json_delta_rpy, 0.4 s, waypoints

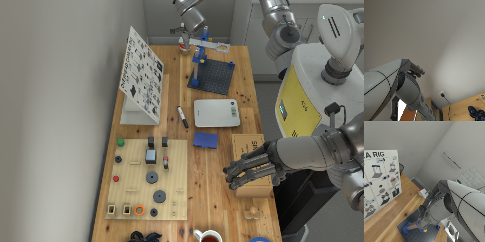R 379 -565 293, -2 1 -100, 0 -100 -1, 5, tips 17 36 122, 18 67 124, 7 48 68, -11 47 60. L 384 287 659, 49 3 -87, -87 -1 -49, 104, tips 9 10 133, 25 -112 135, 6 -113 135, -11 -113 131. Base. Camera 571 540 1229, -9 -58 -81, -99 16 0

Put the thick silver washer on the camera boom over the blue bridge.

{"right": {"position": {"x": -69.2, "y": -68.1, "z": -20.7}, "rotation": {"roll": -0.3, "pitch": 0.2, "yaw": -15.1}, "grip": 0.00, "thumb": {"thumb_x": 0.0, "thumb_y": 7.4, "thumb_z": -2.8}, "index": {"index_x": 1.5, "index_y": -8.6, "index_z": -4.1}, "middle": {"middle_x": 0.0, "middle_y": 0.0, "middle_z": 0.2}, "ring": {"ring_x": 0.0, "ring_y": -0.1, "ring_z": 0.4}}, "left": {"position": {"x": 0.2, "y": 0.2, "z": -0.2}}}
